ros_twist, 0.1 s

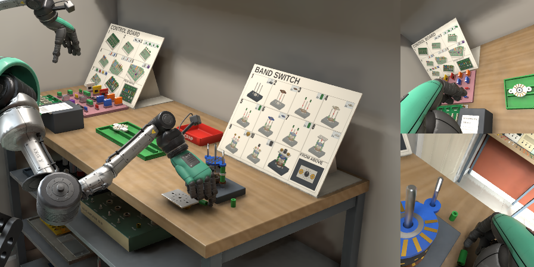R 247 -648 857, 16 -6 -99, -37 -93 0, 19, tips 15 23 124, 15 71 125, 6 44 74, -10 40 66, -21 39 60. L 506 -67 1127, 0 0 -100, -100 0 0, 96, tips 15 12 123, 21 -106 124, 4 -106 125, -13 -107 122, -28 -104 102. Base. Camera -989 -1151 1525, 87 36 -34, 39 -92 1

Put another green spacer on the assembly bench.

right_twist: {linear: {x: 0.001, y: -0.001, z: -0.009}, angular: {x: 0.00, y: 0.00, z: 0.00}}
right_gripper: {position: 0.019}
right_thumb: {thumb_x: 0.000, thumb_y: 0.000, thumb_z: 0.000}
right_index: {index_x: 0.000, index_y: 0.000, index_z: 0.000}
right_middle: {middle_x: 0.000, middle_y: 0.000, middle_z: 0.000}
right_ring: {ring_x: 0.000, ring_y: 0.000, ring_z: 0.000}
right_little: {little_x: 0.000, little_y: 0.000, little_z: 0.000}
left_twist: {linear: {x: 0.000, y: 0.000, z: 0.000}, angular: {x: 0.00, y: 0.00, z: 0.00}}
left_gripper: {position: 0.096}
left_thumb: {thumb_x: 0.000, thumb_y: 0.000, thumb_z: 0.000}
left_index: {index_x: 0.000, index_y: 0.000, index_z: 0.000}
left_middle: {middle_x: 0.000, middle_y: 0.000, middle_z: 0.000}
left_ring: {ring_x: 0.000, ring_y: 0.000, ring_z: 0.000}
left_little: {little_x: 0.000, little_y: 0.000, little_z: 0.000}
cmd_vel: {linear: {x: 0.000, y: 0.000}, angular: {z: 0.00}}
